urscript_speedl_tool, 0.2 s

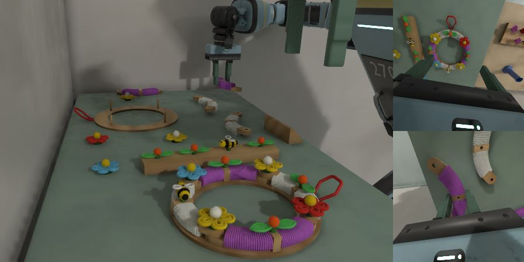R 90 236 1186, -1 100 -1, -94 -1 -35, 32. L 149 49 463, 0 100 0, 14 0 -99, 110. Base. Camera 305, 1 33 94, 100 -2 0

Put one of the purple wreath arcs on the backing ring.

speedl(in_tool([0.136, 0.203, -0.062, 0.00, 0.01, -0.91]), a=5) # right
rq_move(205) # right
speedl(in_tool([0.000, 0.000, 0.000, 0.00, 0.00, 0.00]), a=5) # left
rq_move(0) # left
set_base([0.000, 0.000, 0.00])
